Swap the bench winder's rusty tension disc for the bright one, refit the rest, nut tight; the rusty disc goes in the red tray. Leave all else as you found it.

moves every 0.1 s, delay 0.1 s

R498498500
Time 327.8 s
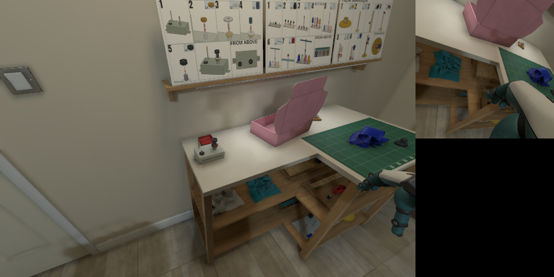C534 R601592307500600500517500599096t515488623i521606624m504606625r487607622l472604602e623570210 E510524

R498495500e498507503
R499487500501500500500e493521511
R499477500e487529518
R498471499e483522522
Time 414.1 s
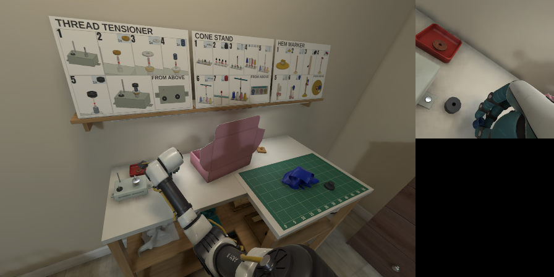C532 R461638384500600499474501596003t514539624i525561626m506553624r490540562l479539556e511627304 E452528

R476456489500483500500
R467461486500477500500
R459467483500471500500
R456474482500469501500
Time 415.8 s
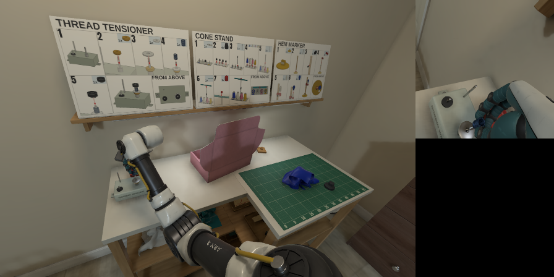C532 R430619372500600500413500550003t514539625i524561626m506553624r490541561l478540555e490614308 E452528

R500502499
hold
R500500498
hold
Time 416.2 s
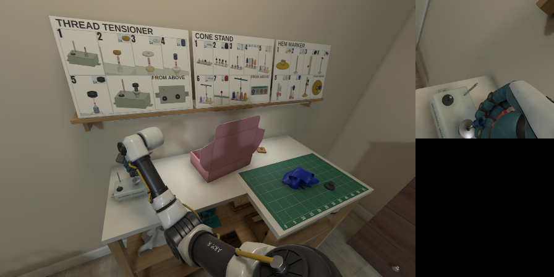C532 R430621372500600500413500550003t514539625i524561626m506553624r490541561l478540555e491615307 E452528

R500500498
hold
R500500499
R500500499
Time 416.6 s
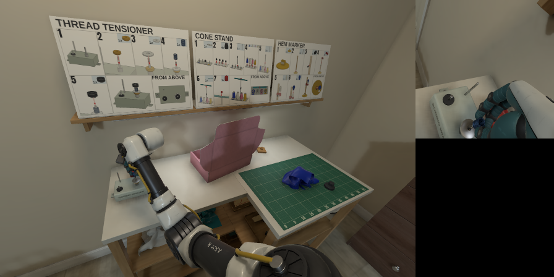C532 R430621372500600500413500550003t514539625i524561626m506553624r490541561l478540555e491616307 E452528

R500501499
R500502498
R500503498
R500504499
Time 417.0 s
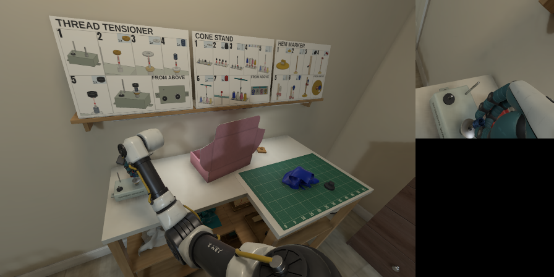C532 R430622372500600500413500550003t514539625i524561626m506553624r490541561l478540555e491616307 E452528

R500504499
R501504499
R501504498
R500504499
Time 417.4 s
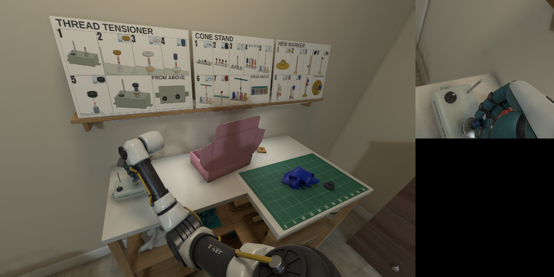C532 R431625372500600500413500550003t514539625i524561626m506553624r490541561l478540555e492617306 E452528

R500503499
R500503499
R500502498
hold
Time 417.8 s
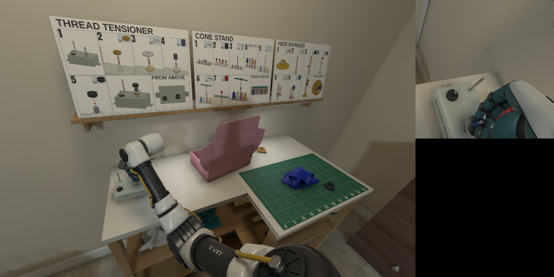C532 R431627372500600500413500550003t514539625i524561626m506553624r490541561l478540555e493618306 E452528

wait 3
Rt503504499i499496499
Rt501501500i500499500
R500499499t500499500i500501500m500501500
Rt500497500i500503500m500504500
Rt500495500i500505500m500506500
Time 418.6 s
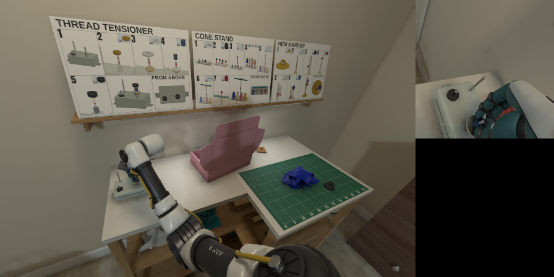C532 R430627372500600500413500550004t514538625i525562626m506553624r490541561l478540555e493618306 E452528

Rt501482499i499516499m500517501r500500502l500500502
Rt501481499m500519501
Rt501486499i499508499l500500503
Rr500500502
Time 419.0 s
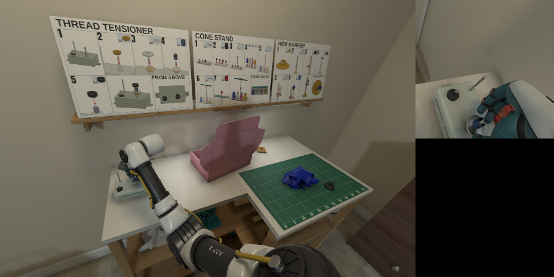C532 R431627372500600500413500550033t515524625i524575625m506568625r490541562l478540556e493618306 E452528

Ri500498500l500500502
R500497499r500500502
R500490499
R500483498r500499501
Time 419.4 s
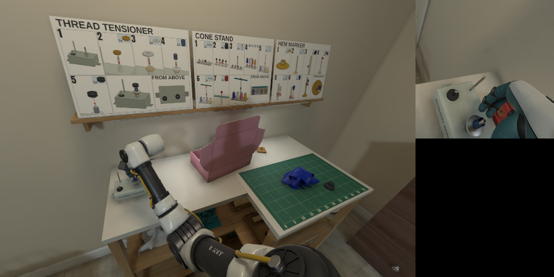C532 R431627372500600500413500550042t515518624i524575625m506575625r490541565l478540559e493618306 E452528

R500477499r500499501l501499501
R502476499
R506479503500504500500
R511485507500508500500
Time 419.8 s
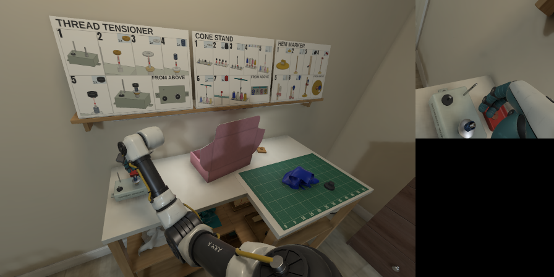C532 R431619372500600500414499551042t515518624i524575625m506575625r490540566l479539560e491615308 E452528

R519496512500514499500
R526507517500519499500
R529521520500521500500
R528531520500521500500
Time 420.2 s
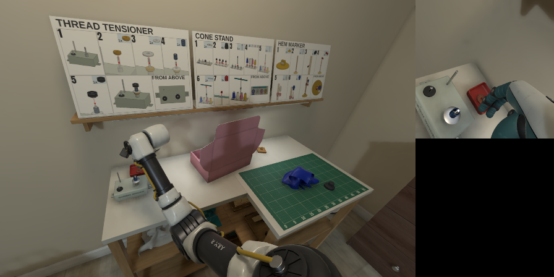C532 R439619378500600500427500568042t515518624i524575625m506575625r490540566l479539560e494615310 E452528

R523537515500517500500
R515537510501511500500
R507531504501506500500
R503522501
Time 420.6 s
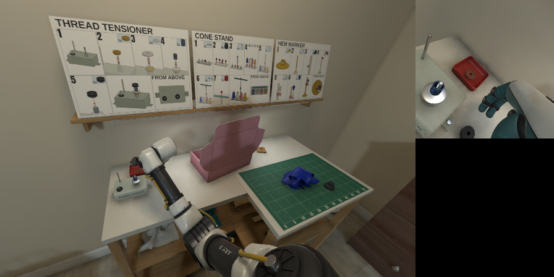C532 R448635384500600500443500582042t515518624i524575625m506575625r490540566l479539560e503621308 E452528

R501510499
hold
hold
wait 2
R500505498
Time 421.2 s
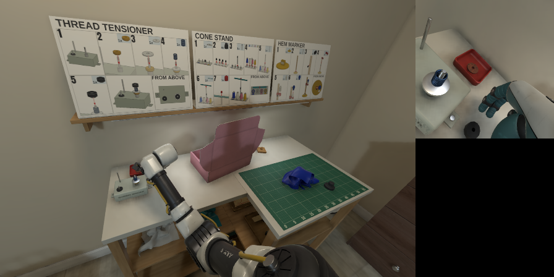C532 R448639385500600500443500582042t515518624i524575625m506575625r490540566l479539560e505623306 E452528

R501511497
R501515497
R500512498
R500507499
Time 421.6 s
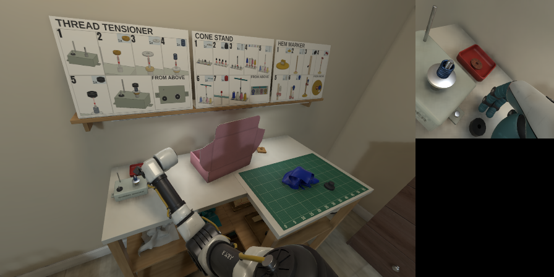C532 R448644384500600500443500582042t515518624i524575625m506575625r490540566l479539560e506625305 E452528

hold
hold
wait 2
Rt500505500i500496500m500495500
hold
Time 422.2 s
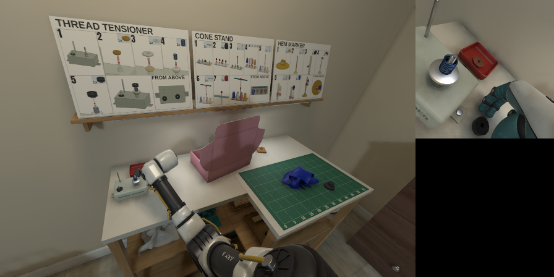C532 R448646384500600500443500582042t515518624i524575625m506575625r490540566l479539560e506625304 E452528

Ri500496500m500495500
Rt500504500i500496500m500495500
Rt500504500i500496500m500495500
Ri500496500m500495500
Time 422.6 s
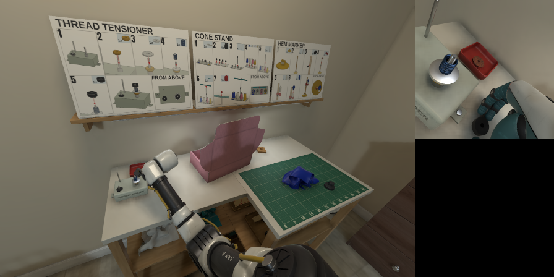C532 R448646384500600500443500582030t515523624i524570625m506568625r490540566l479539560e506625304 E452528

Rt500504500i500496500m500495500
Rt500504500i500496500m500495500
Rt500504500i500496500m500495500
Rt500499500i500496500m500500499
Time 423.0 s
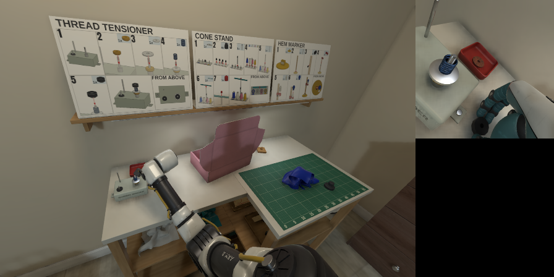C532 R448646384500600500443500582022t515527624i524565625m506563626r490540566l479539560e506625304 E452528

Rt500501500i500501500m500498499
Rt500507498i500499499m500496498l500500499
Rt501513497i499497499m500494498r500500497l500500497
Rl501500497
